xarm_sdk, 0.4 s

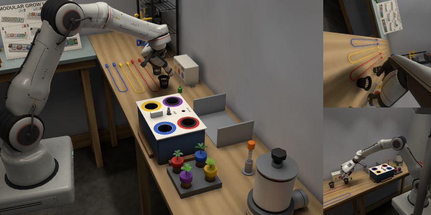R 614 478 93, 49 23 -84, -43 90 0, 44, tips 21 21 177, 21 112 178, 9 61 105, -14 57 94, -30 55 85. Base. Camera 303 -970 800, 17 83 -52, 97 -22 -3
arm.set_servo_cartesian([613.9, 478.0, 92.5, -180.0, 32.5, -154.6])
arm.set_gripper_position(277)
arm.move_thumb(21.0, 21.0, 176.6)
arm.move_index(20.9, 111.9, 177.8)
arm.move_middle(9.2, 61.4, 105.3)
arm.move_ring(-14.0, 56.7, 93.5)
arm.move_little(-30.1, 55.1, 84.9)
base.move(0.0, 0.0, 0.0)

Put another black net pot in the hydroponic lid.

arm.set_servo_cartesian([614.5, 478.5, 60.6, -180.0, 32.4, -154.7])
arm.set_gripper_position(278)
arm.move_thumb(21.1, 20.7, 176.6)
arm.move_index(20.9, 112.1, 177.8)
arm.move_middle(9.3, 61.8, 104.6)
arm.move_ring(-14.1, 56.8, 93.5)
arm.move_little(-29.8, 55.0, 85.0)
